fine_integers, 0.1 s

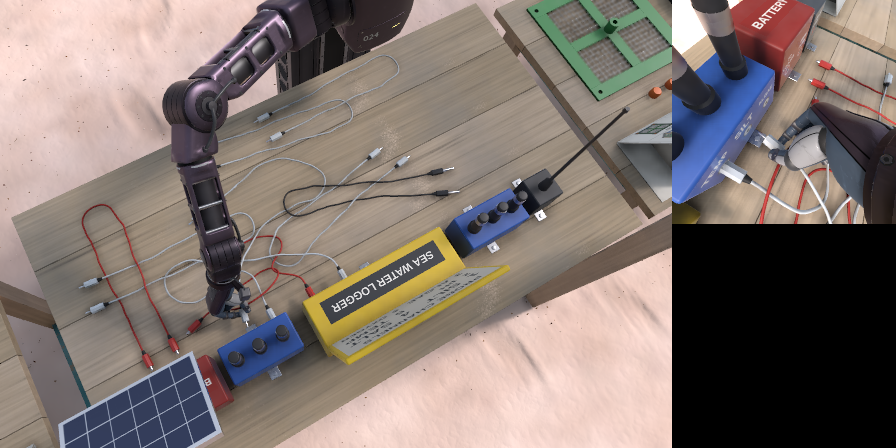R 477 -539 46, 37 40 -84, 3 -91 -42, 2, tips 16 29 105, 13 51 105, 6 38 52, -8 36 47, -18 35 43. Base. Camera 711 -523 1231, -24 20 -95, 50 87 6
47673,-53931,4590,-26597,687,-5137,244,1596,2925,10456,1305,5076,10499,571,3782,5241,-850,3630,4701,-1845,3548,4296,0,0,0

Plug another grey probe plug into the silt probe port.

48737,-53577,4459,-26534,103,-4944,0,1396,4025,10056,1468,4037,10134,565,3732,5309,-861,3586,4645,-1798,3503,4295,22,4,2
